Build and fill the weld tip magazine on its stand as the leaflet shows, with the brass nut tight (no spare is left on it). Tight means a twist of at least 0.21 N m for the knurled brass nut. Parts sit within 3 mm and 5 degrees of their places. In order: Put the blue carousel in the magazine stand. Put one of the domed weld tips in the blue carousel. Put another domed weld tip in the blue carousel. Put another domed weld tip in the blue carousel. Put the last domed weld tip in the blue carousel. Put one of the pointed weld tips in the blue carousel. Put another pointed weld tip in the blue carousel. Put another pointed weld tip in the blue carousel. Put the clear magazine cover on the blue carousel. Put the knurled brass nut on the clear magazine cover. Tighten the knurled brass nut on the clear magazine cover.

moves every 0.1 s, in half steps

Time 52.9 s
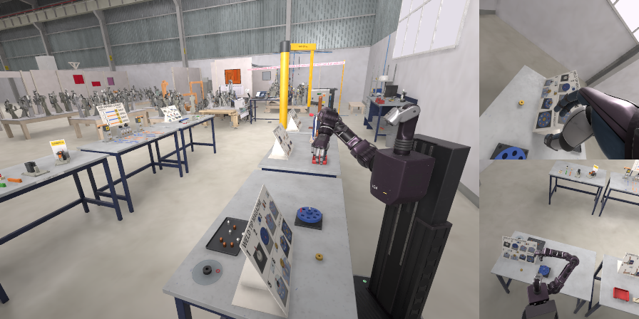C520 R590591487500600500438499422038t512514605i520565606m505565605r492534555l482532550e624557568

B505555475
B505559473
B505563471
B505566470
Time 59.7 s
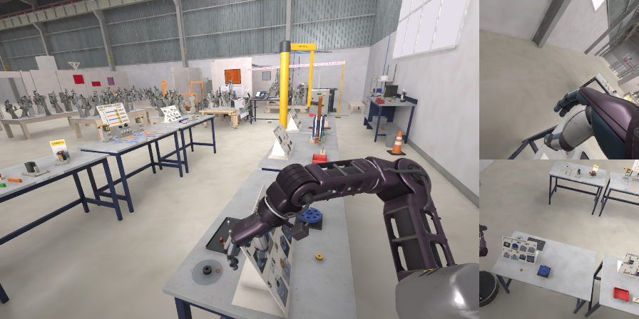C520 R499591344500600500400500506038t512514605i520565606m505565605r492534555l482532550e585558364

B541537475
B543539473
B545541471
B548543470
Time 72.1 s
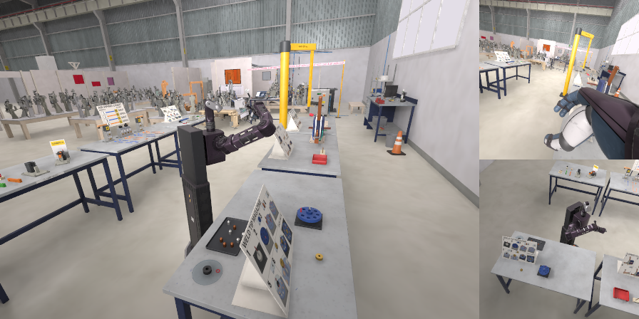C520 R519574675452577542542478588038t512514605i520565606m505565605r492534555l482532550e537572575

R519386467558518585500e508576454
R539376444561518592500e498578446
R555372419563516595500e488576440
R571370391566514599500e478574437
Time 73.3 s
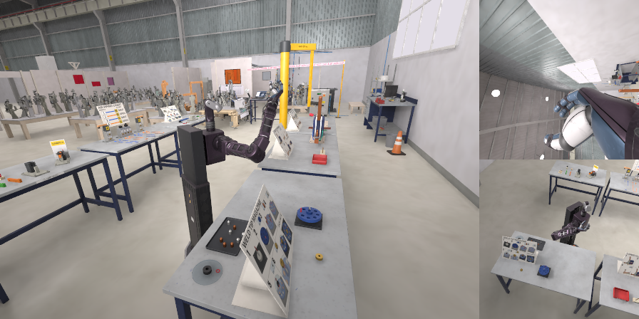C520 R552509605471413541590490543038t512514605i520565606m505565605r492534555l482532550e517597541

R480444422527554472500
R463444447520550465500e445434480
R449444472515542460500e434414479
R425436503507538451500e440398489
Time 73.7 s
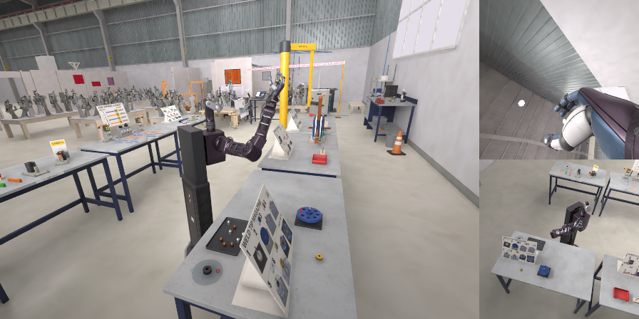C520 R549499587469411534595468504038t512514605i520565606m505565605r492534555l482532550e511592538

R407430530502532444500e466402508
R420450544501522450500e486428517
R441470540503514458500e498450520
R446480543501510462500e503458520
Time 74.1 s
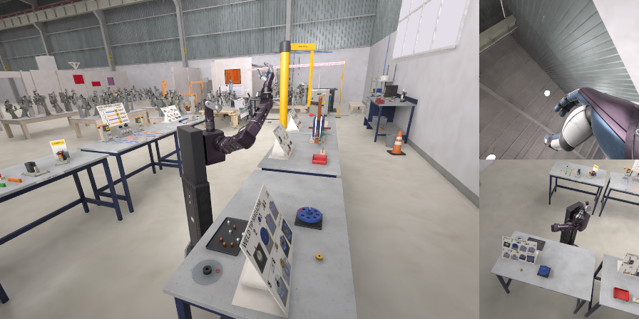C520 R532488593446426540577437488038t512514605i520565606m505565605r492534555l482532550e506575540

R447486546499506465500e504462521
R451490546497502469500e506466522
R459494544497498473500e507472520
R469498535497498480500e507478516
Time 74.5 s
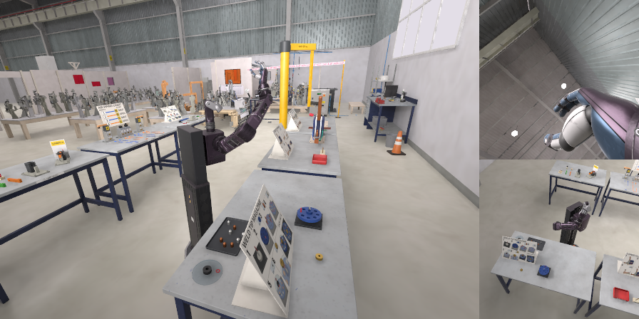C520 R522486601433439542562423486038t512514605i520565606m505565605r492534555l482532550e506568545

R478500527499498486500e507484513
R485502519500498488500
R491500511
hold
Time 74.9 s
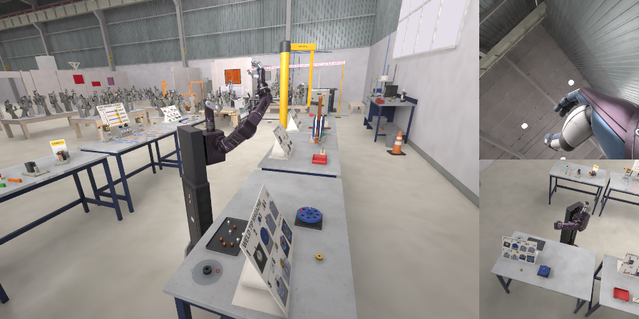C520 R518487605426446541554417488038t512514605i520565606m505565605r492534555l482532550e507565547

hold
R498500503
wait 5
R500498504
hold
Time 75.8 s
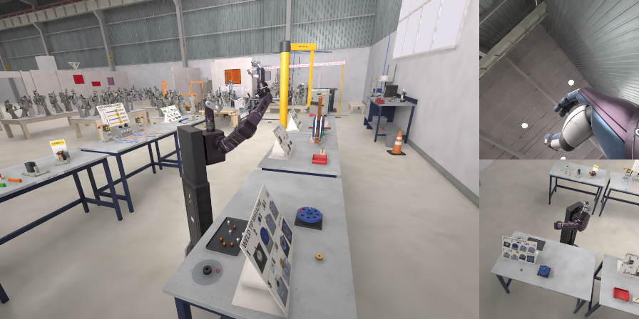C520 R518486605426446541554417488038t512514605i520565606m505565605r492534555l482532550e507565547

hold
hold
R498504503
R498512503e501516498
R499528502e501532498
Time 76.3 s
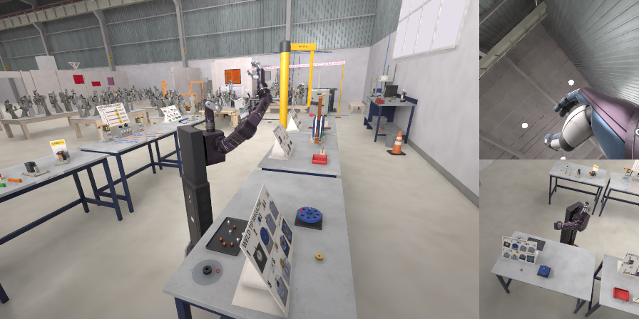C520 R518488606426446541554417488038t512514605i520565606m505565605r492534555l482532550e507566547

R501542503e501546498
R501554503e503554495
R500554504e505554496
R498546503e502548497
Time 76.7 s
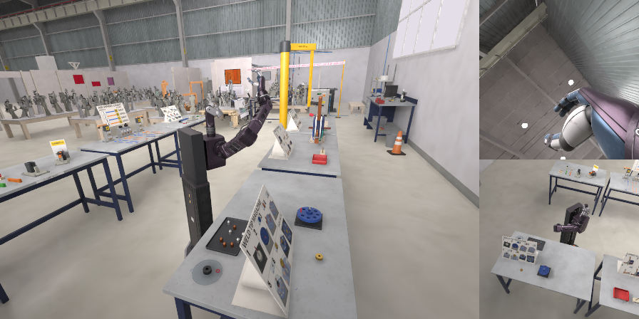C520 R518497605426446541554417488038t512514605i520565606m505565605r492534555l482532550e508575547

R498540503e500544500
R498542503e500546500
R498544503e500548500
R499544502e500548500
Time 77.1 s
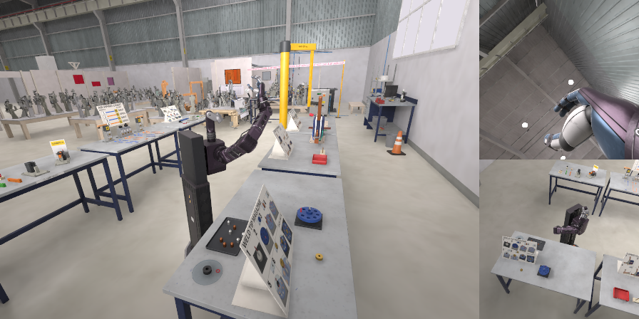C520 R518508605426446541554417488038t512514605i520565606m505565605r492534555l482532550e508585547

R499536502e496540503
R498522503e498526503
hold
hold
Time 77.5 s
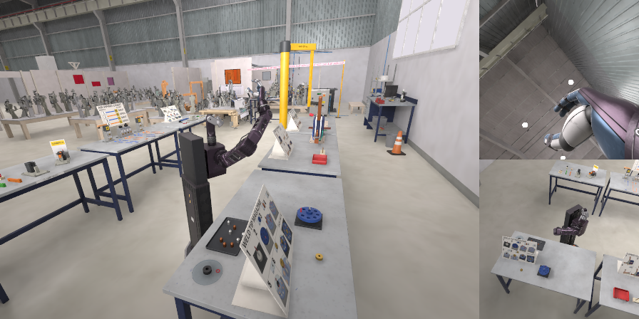C520 R518511605426446541554417488038t512514605i520565606m505565605r492534555l482532550e507590547

hold
hold
hold
R523498492500510504500t500505500i500494500m500495500
R549498482502522508500
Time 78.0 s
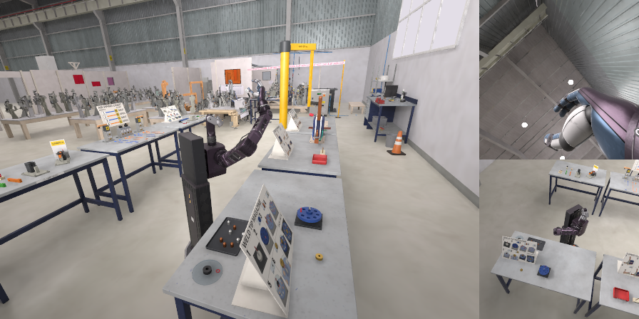C520 R519511605428446543554417487036t512515605i520564606m505564605r492534555l482532550e507590547

R573502461504530514500t500505500i500495500m500495500
R586506445507532516500t501503499i499497499m500499499
R588510430509532517500t501511498i499494499m500495499r500500499l500501499
R582512424509532517500t500504499i500497499m500498500r500499500l500501500
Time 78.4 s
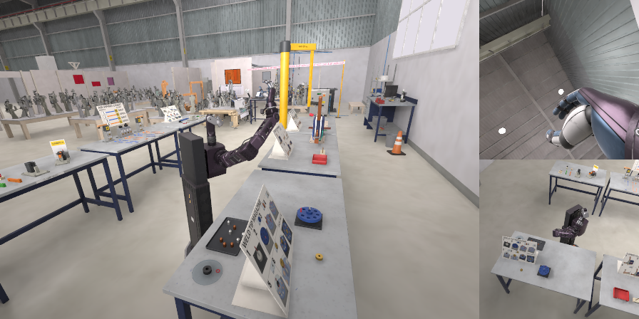C520 R536512595444437554558424471023t513522604i520557605m505559604r492534555l482533549e509596544

R572514417512532516500t501510498i500495499m500495499r500500499l500501499
R563514409514530512500t500495501i500503501m500501501r500500501l500500501
R549514401517524510500i500504501m500502501
R533512397519520506500
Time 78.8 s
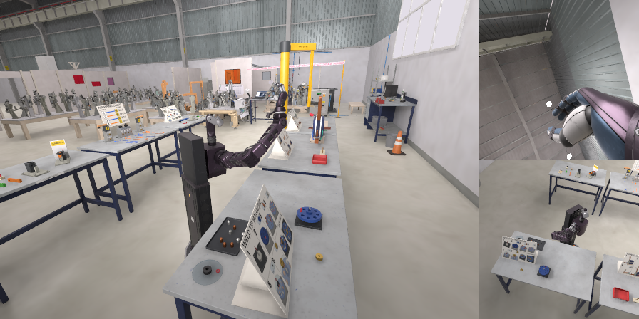C520 R550515576462428558556432453021t513523604i520557605m505557605r492534555l482533550e511606541

R510508393522516501500e506544490
R489506393525510493500
R467502396526504487500
R451500404526500482500
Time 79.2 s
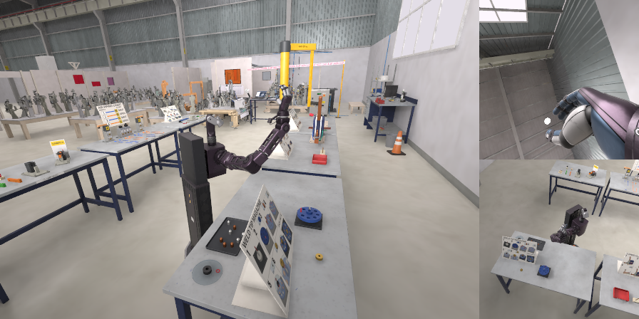C520 R551516556465421550551439439025t513520604i520558606m505558605r492534555l482533550e513614540

R436500409526496478500
R427500418526492474500
R421504424524490470500
R417506428522490469500
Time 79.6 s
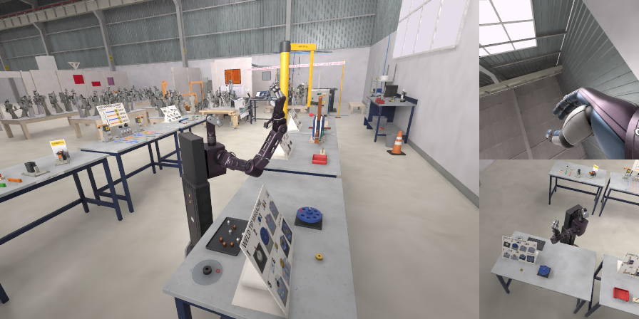C520 R535516535449420532543444430025t513520604i520558606m505558605r492534555l482533550e515620540

R413512430520490468500
R414516433519488467500
R413522435518488464500
R413528439518488464500
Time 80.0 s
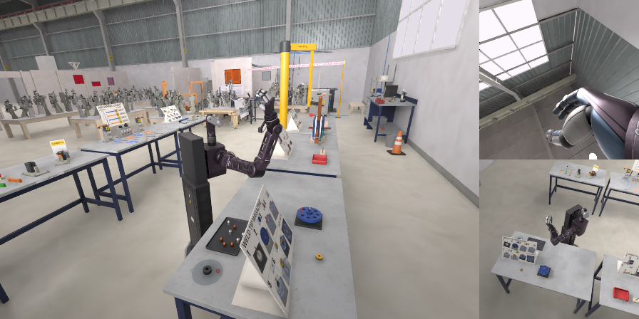C520 R520519521432429519537445426025t513520604i520558606m505558605r492534555l482533550e518622542

R412534441516490463500
R414538445516490463500
R414544445514490462500
R418548447513488461500
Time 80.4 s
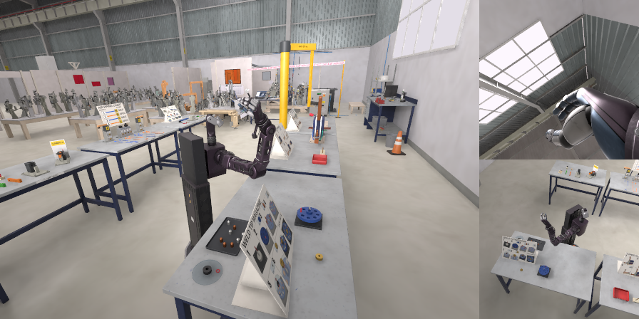C520 R499528507414450505527445421025t513520604i520558606m505558605r492534555l482533550e519623543

R419554448514490459500
R420560450514490459500
R424566452512492458500
R429570455510492458500
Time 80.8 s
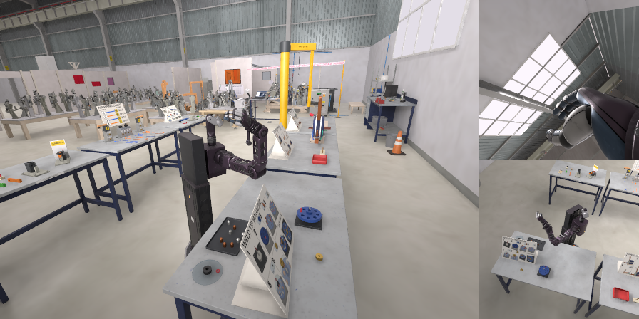C520 R485539496404472496519446418025t513520604i520558606m505558605r492534555l482533550e519623543

R434576458510492458500
R437580460510492458500
R443584463510494458500
R444590464508496457500
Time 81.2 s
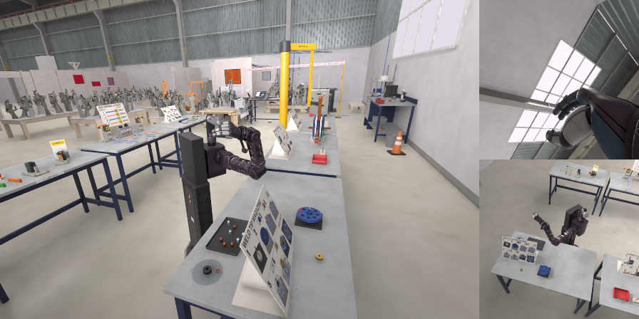C520 R470558486401505490506449414025t513520604i520558606m505558605r492534555l482533550e519623543

R450594467507496456500
R455596470508496454500
R465598473508496454500
R470600476508498454500
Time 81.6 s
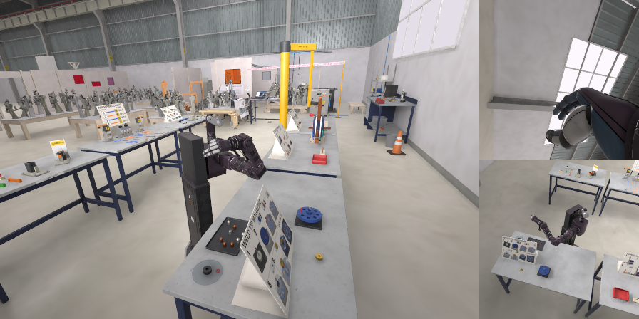C520 R461579479408537488493454411025t513520604i520558606m505558605r492534555l482533550e520624543

R475604479506500453500
R480606482506502453500
R488608484506502453500
R496608486504502452500
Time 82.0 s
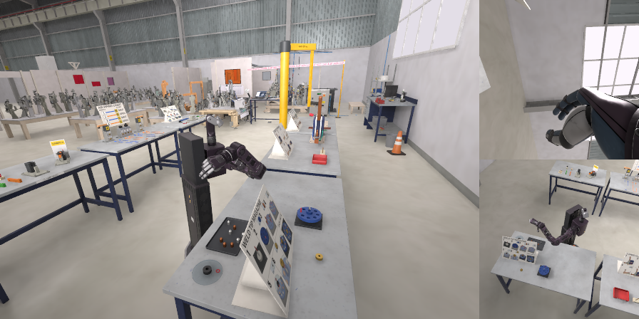C520 R457599475422562491480462410025t513520604i520558606m505558605r492534555l482533550e520624543

R504608489505504450500
R509608492505506450500
R517610494504508447500
R524608495503508446500
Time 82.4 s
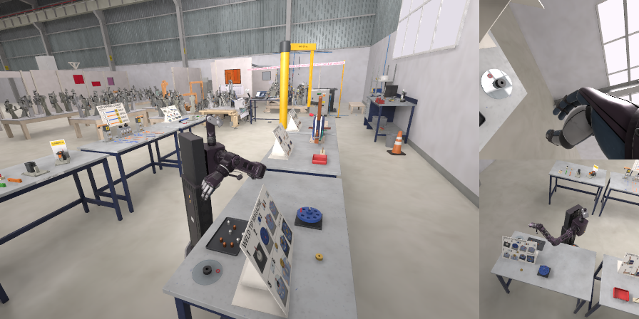C520 R459622472447585496466474409025t513520604i520558606m505558605r492534555l482533550e521624544

R532604495501510445500
R537600496500512447500
R541596496500514447500
R539594497500514452500
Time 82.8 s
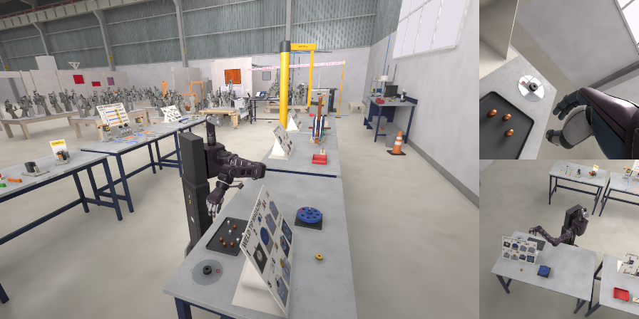C520 R468647470487599499451493413025t513520604i520558606m505558605r492534555l482533550e521624544

R528598500499508469500
R515600502
R508584502
R503560502500500500500
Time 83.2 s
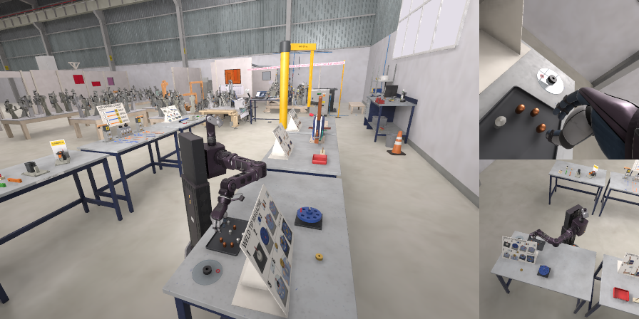C520 R473666470500600499448500415025t513520604i520558606m505558605r492534555l482533550e522624545

R501532503
R498512503
hold
hold
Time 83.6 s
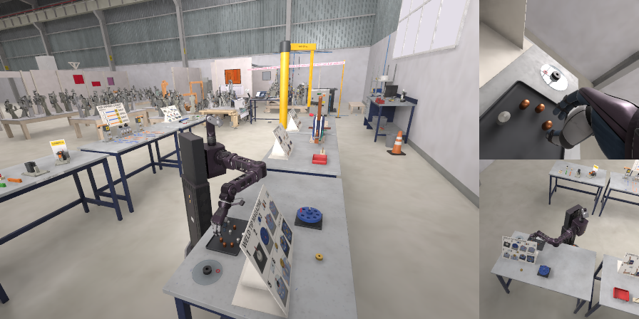C520 R473671470500600500447500415025t513520604i520558606m505558605r492534555l482533550e522624545

hold
hold
hold
R501496503
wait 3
R497516498
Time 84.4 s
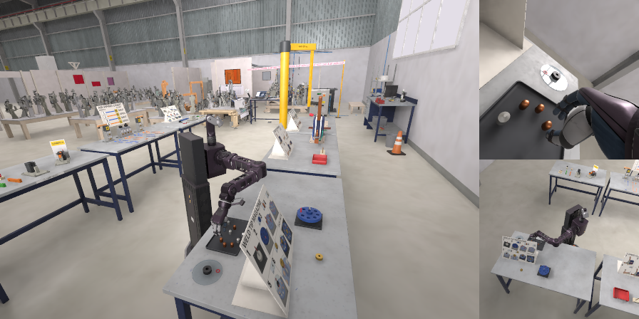C520 R473670470500600500447500415025t513520604i520558606m505558605r492534555l482533550e522624545

R491534495
R491540495
R496532500500500500500
R499518502
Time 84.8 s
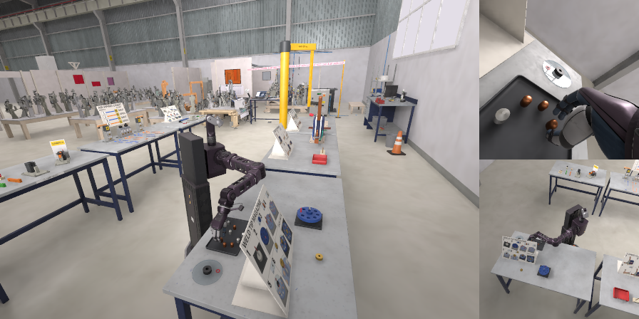C520 R471677469500600500447500415025t513520604i520558606m505558605r492534555l482533550e521625543

hold
hold
R500498504
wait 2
R501498503t500505500i500494500m500495500
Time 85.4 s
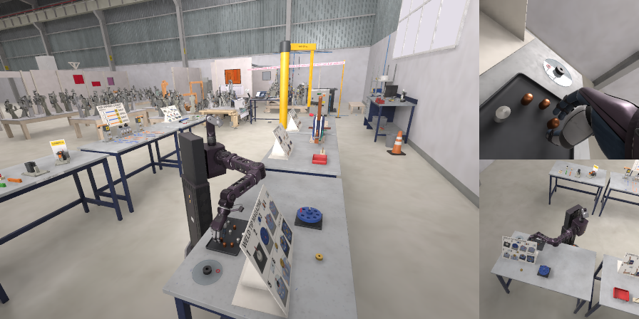C520 R471678469500600500447500415025t513520604i520558606m505558605r492534555l482533550e520625543

hold
Rt500505500i500494500m500495500
Rt500504500i500494500m500495500
Rt500504500i500494500m500495500
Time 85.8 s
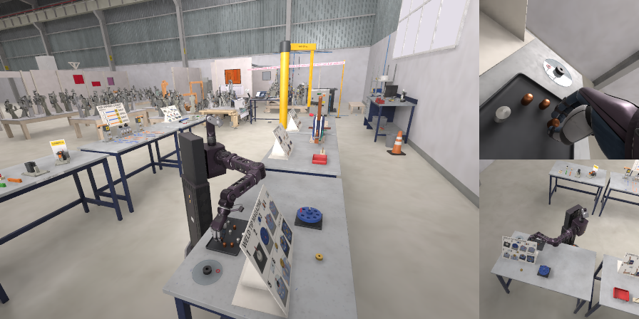C520 R471678469500600500447500415012t513526604i520550606m505551606r492534555l482533550e520625543

Rt499504500i500493500m500495500
Rt500502499i500497499m500499499
Rt501507498i499497498m500498498r499500499l500500499
Rt502512496i498496497m500496497r499500497l500500498
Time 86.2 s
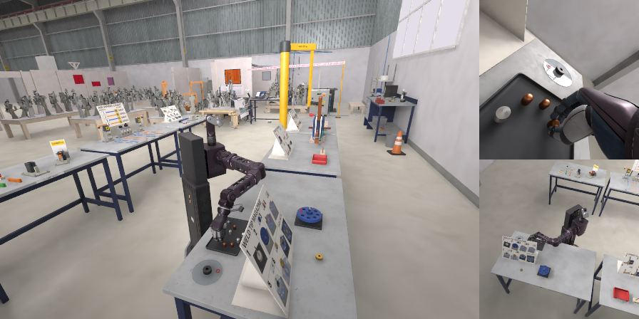C520 R471678469500600500447500415010t513527604i520548606m505550605r492534555l482533549e520625543

Rt502513496i498494498m500495498
R501484503r500500498l501500498
R500460504i499493498m499494498r500500498l501501498
R508436518500498500500r500500498
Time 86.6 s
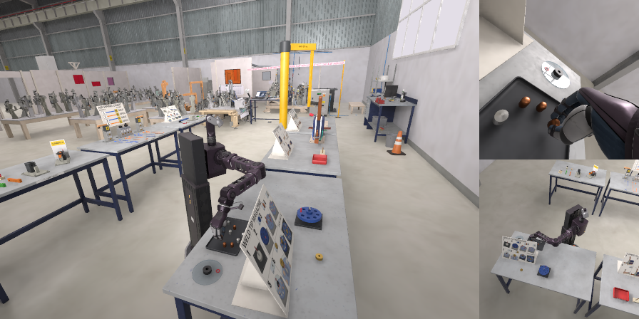C520 R471674469500600500447500415009t513528604i520548606m505549605r491534552l482534547e521625544

R519424543500494500500r500500498l500500498
R536432571500490500500
R545454592500486500500m500495498r500500498l500500498
R551472602500482500500
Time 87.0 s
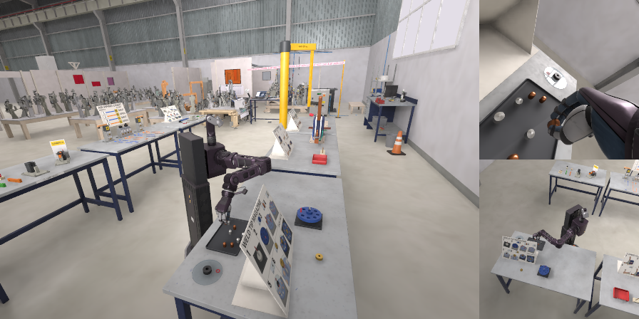C520 R478662483501600499454500411008t513528604i520548606m505549605r492534549l482534545e530620553

R552482607502480501500
R554486608502478501500r500501498l500501499
R554488608502478501500
R555488607502476501500
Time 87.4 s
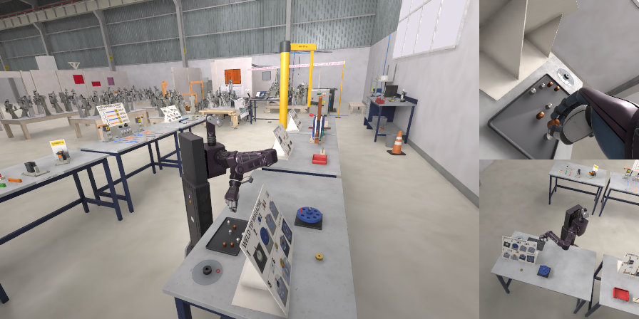C520 R489659505500600499468499405008t513528604i520548606m505549605r492535548l482535543e541614571

R560486605503476499500
R573488591503476499500
R587488574503474499500
R602490548502474501500
